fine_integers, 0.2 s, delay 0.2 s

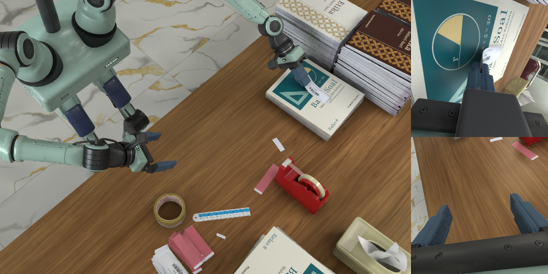R 470 -52 139, 24 77 -59, 96 -29 0, 94. L 585 482 70, 74 6 -67, 66 5 75, 2. Camera 981 -397 1340, -33 34 -88, 71 70 0
46951,-5205,13914,-19332,-14277,-9809,9400,58535,48177,6999,16667,17966,8087,170

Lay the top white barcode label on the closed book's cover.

46947,-5226,13913,-19333,-14277,-9810,9400,57179,48047,7594,16688,17964,8064,2930
